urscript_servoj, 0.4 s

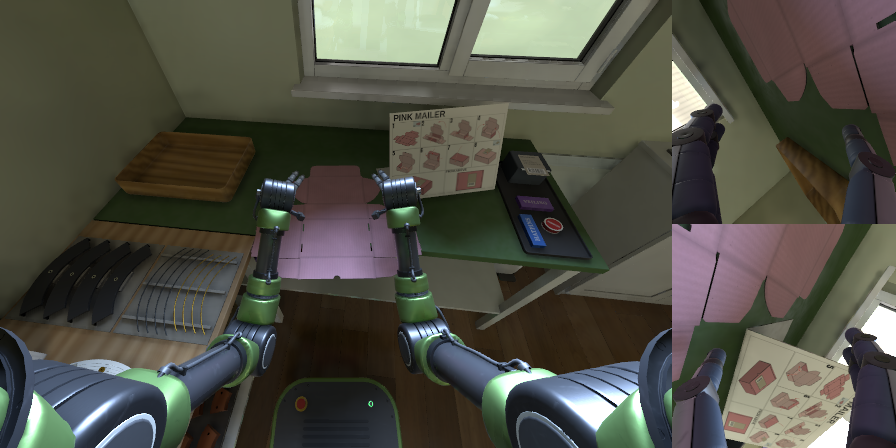R joints -9 19 108 -21 -103 -25, 695 -173 95, 86 7 -50, 39 53 75, 126, tips 0 -75 145, 12 74 147, -12 74 147. L joints -11 18 108 -21 -103 -24, 691 159 93, 86 -8 -50, -39 54 -75, 126, tips 0 75 145, 12 -74 147, -12 -74 147. Torso joints 448. Base. Head 0 52. Camera 109 0 687, 61 0 -79, 0 -100 0
servoj([-0.1554, 0.3259, 1.8850, -0.3672, -1.7996, -0.4320]) # right
rq_move(0) # right
set_thumb([0.000, -0.075, 0.145]) # right
set_index([0.012, 0.074, 0.147]) # right
set_middle([-0.012, 0.074, 0.147]) # right
servoj([-0.1835, 0.3171, 1.8927, -0.3750, -1.8038, -0.4144]) # left
rq_move(0) # left
set_thumb([0.000, 0.075, 0.145]) # left
set_index([0.012, -0.074, 0.147]) # left
set_middle([-0.012, -0.074, 0.147]) # left
set_torso([0.448])
set_base([0.000, 0.000, 0.0000])
set_head([0.0009, 0.9090])

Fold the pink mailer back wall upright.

servoj([-0.0447, 0.2989, 1.9202, -0.1806, -1.7161, -0.6488]) # right
set_thumb([0.000, -0.076, 0.145]) # right
servoj([-0.1902, 0.1612, 2.0557, -0.3065, -1.6665, -0.5229]) # left
set_thumb([0.000, 0.076, 0.145]) # left
set_base([0.000, 0.000, 0.0001])
